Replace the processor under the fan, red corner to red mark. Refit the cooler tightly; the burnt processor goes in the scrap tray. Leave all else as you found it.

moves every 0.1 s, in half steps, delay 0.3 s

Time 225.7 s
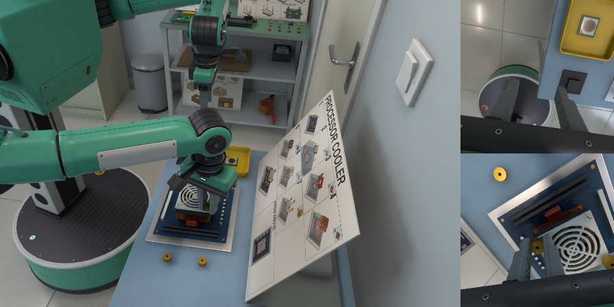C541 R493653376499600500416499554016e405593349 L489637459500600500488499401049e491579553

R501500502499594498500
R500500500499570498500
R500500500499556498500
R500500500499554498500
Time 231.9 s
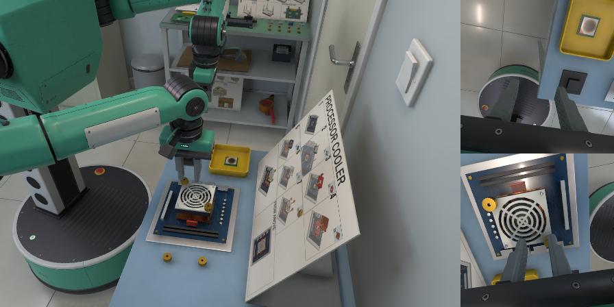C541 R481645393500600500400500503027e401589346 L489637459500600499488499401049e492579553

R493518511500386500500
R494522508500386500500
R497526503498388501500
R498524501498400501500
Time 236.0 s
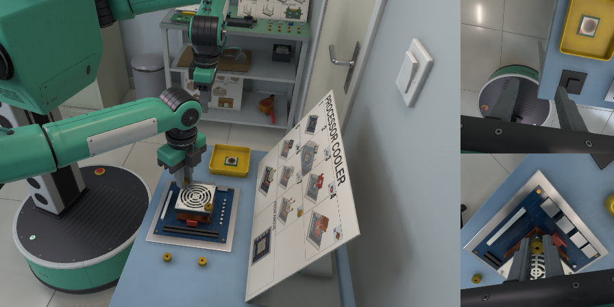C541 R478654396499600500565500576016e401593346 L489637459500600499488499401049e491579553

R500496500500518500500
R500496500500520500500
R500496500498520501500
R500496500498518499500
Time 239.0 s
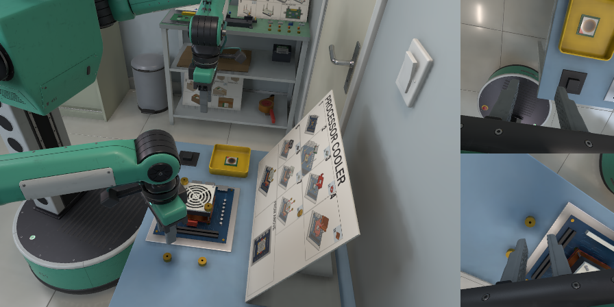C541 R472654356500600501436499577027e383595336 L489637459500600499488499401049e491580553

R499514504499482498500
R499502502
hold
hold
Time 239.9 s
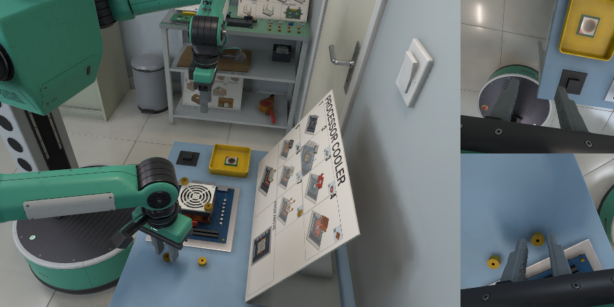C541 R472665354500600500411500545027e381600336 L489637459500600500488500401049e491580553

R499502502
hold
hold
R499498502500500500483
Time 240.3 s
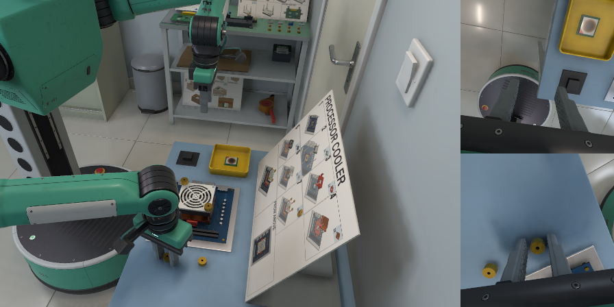C541 R472669353500600500411500545027e382602336 L489637459500600500488500401049e491580553

hold
hold
hold
R499488502500498500500e507490502
R499474502500492500500
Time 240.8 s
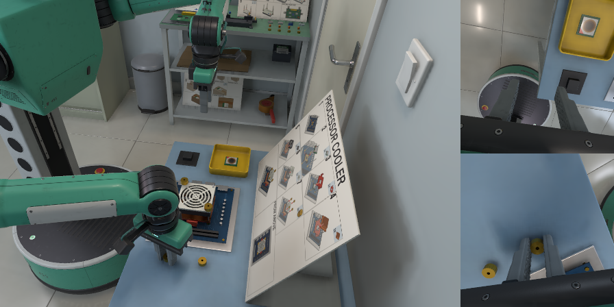C541 R472669353500600500411500545017e382602336 L489637459500600500488500401049e491580553

R501452502500466500500
R498432501500426500500
R500422508500398500500
R501428518499386502500
R504442534499384502500
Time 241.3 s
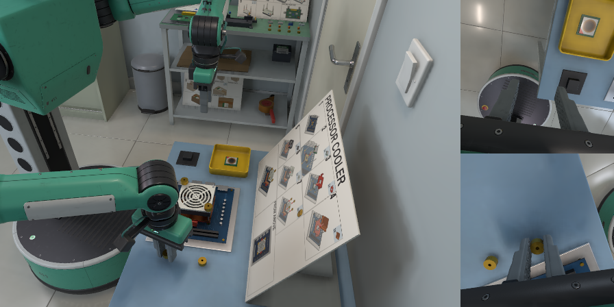C541 R472665354500600500406500535017e381599336 L489637459500600500488500401049e491579553

R507460552501384502500e526482511
R508476567500384500500e529484512
R509488579500384500500
R510496581500390500500
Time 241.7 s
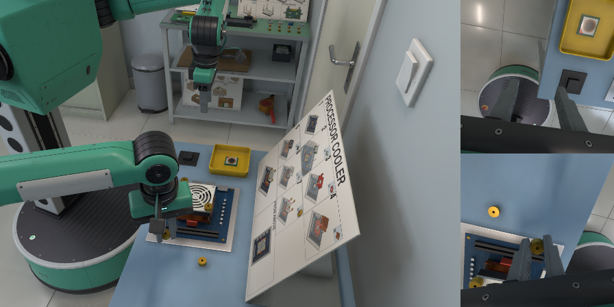C541 R472651357500600500409500459017e382595336 L489637459500600500488500401049e491579553

R511502570501402502500
R507506552500428500500
R503512530500464500500
R499514511500490500500
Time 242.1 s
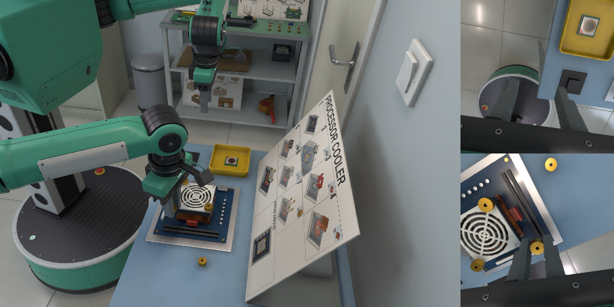C541 R474648372500600500468500405017e388593339 L489637459500600500488500401049e491579553

R499508502500498500500
hold
hold
R496498501
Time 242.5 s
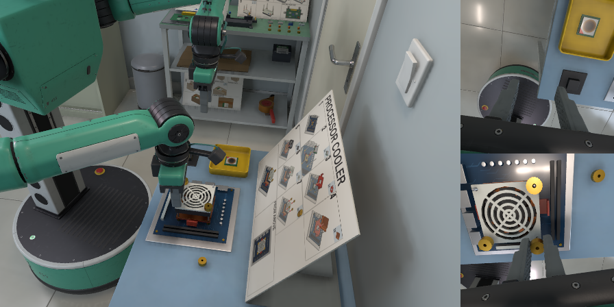C541 R476650379500600500500500400017e392594340 L489637459500600500488499401049e491579552

R496502501
R496506501
R499508502
R499508502
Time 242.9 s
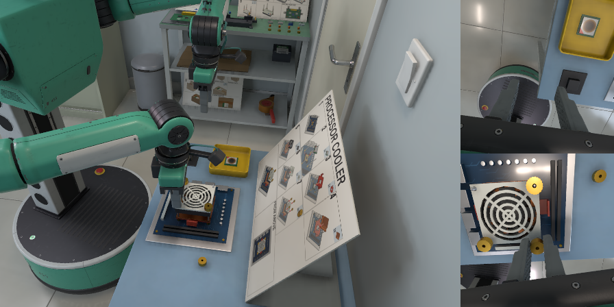C541 R475651379500600500501500400017e392595340 L489637459500600500488499401049e491579553

R499506502
R499502502
hold
hold
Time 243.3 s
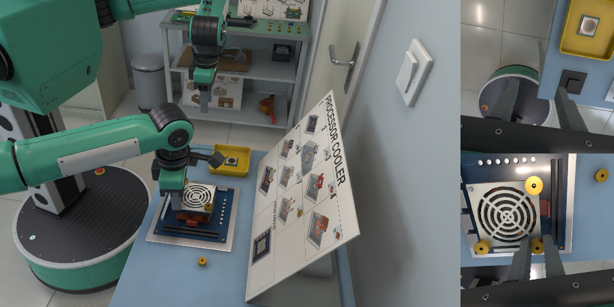C541 R475653379500600500500500400017e392595340 L489637459500600500488500401049e491579553

R499498502500546500500
R499498502499592498500
R499498502499614498500e502496501
R499498502499616498500
R499498502502616499500
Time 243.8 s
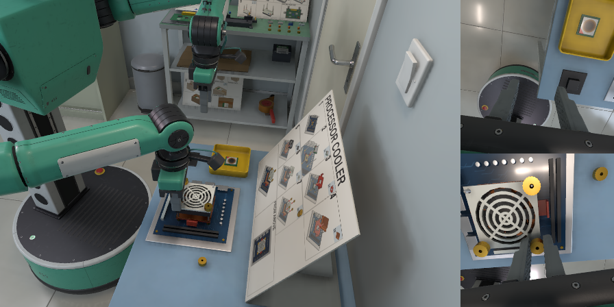C541 R475653378500600500489500401017e392596340 L489637459500600500488500401049e491579553

R499498502501616498500
R499498502499616498500e505498503
R499498502499616498500
R499498502499616498500
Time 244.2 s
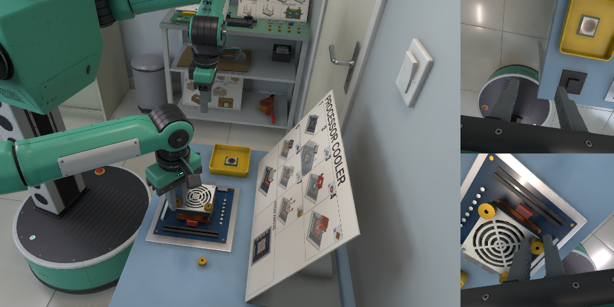C541 R475653378500600500419500441017e392595340 L489637459500600500488500401049e492579553

R499498502501616498500
R499498502501616498500e502496501
R499498502499616498500
R501498502499616498500
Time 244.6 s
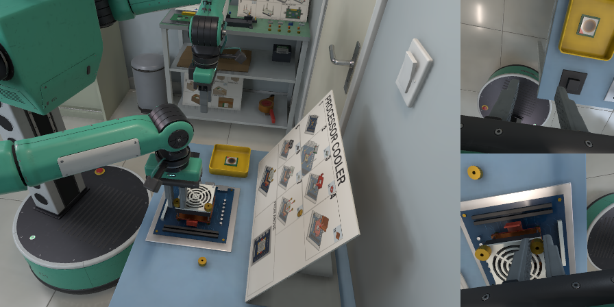C541 R475653378500600500402500521017e392595340 L489637459500600500488500401049e491579553

R501498502499616498500
R501498502499618498500
R501498502499616498500e505496503
R501498502499616498500
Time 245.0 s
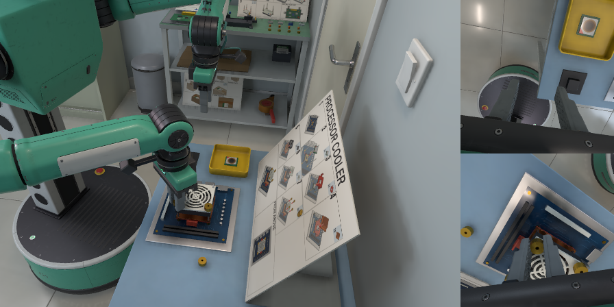C541 R475653378500600500449500586017e392594340 L489637459500600500488500401049e491579553

R501498502499616498500
R501498502499618498500
R501498502499616498500
R501498502499616498500e507494504
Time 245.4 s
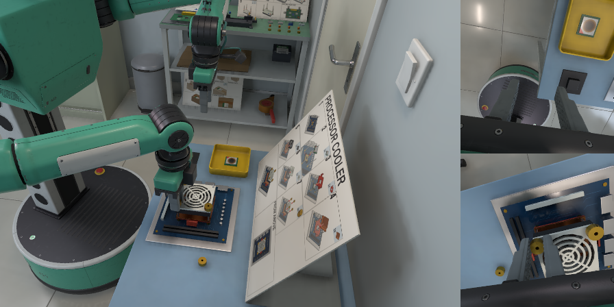C541 R475653379500600500530500595017e392594340 L489637459500600500488500401049e491579553

R501498502499616498500
R501498502499618498500
R501498502499618498500
R499498502499616498500
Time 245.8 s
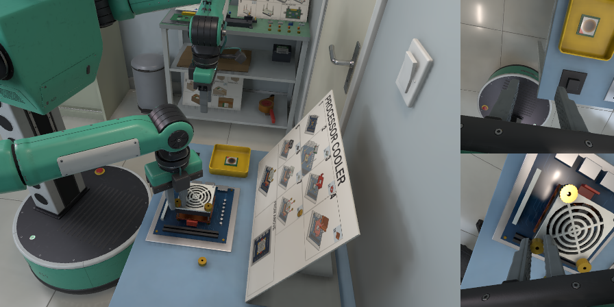C541 R475653379500600500591500542017e392594340 L489637459500600500488500401049e491579553

R499498502499608498500e505496503
R499498502499568498500
R499498502500528500500
hold
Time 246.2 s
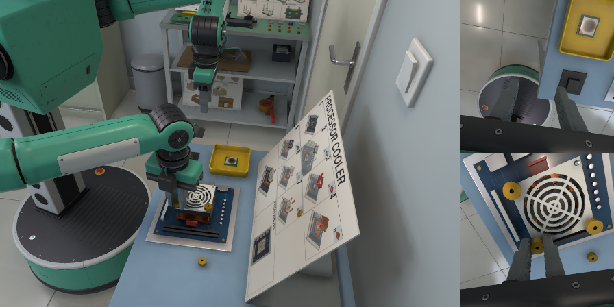C541 R475653379500600500591500459017e392594340 L489637459500600500488500401049e491579553

hold
R498498501500452500511
R498496501500404500500
R498496501500382500500
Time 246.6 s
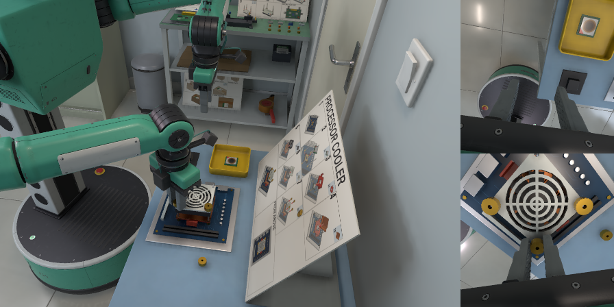C541 R475653379500600500575500434016e392593340 L489637459500600500488500401049e491579553

R499498502500382500500
R499498502500380500500e502500501
R498498501500380500500
R498498501498382501500
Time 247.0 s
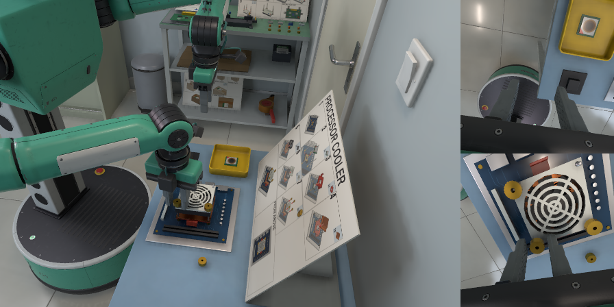C541 R475653379500600500598500481027e391594340 L489637459500600500488499401049e491579553

R499498502498382501500
R499498502498380501500
R498498501501380502500e502500501
R498498501501380502500
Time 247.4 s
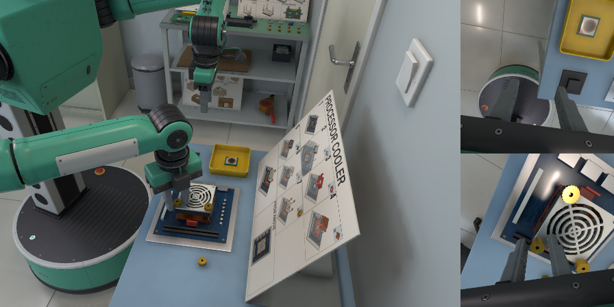C541 R475653378500600500578500562027e391594340 L489637459500600500488499401049e491579553

R501498502500382500500
R499498502500382500500
R499498502498380501500
R499498502498380501500e505496503
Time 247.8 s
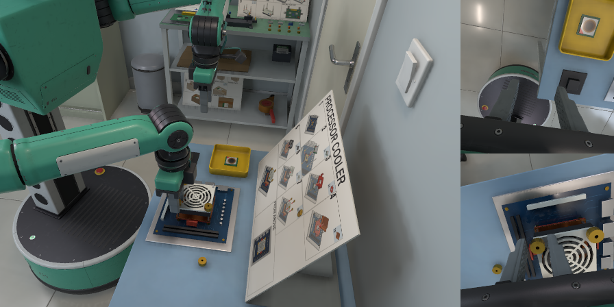C541 R475653378500600500503500600027e391594340 L489637459500600500488499401049e491579553

R499498502500380500500
R500496500500382500500
R498498501500380500500
R498498501498382501500
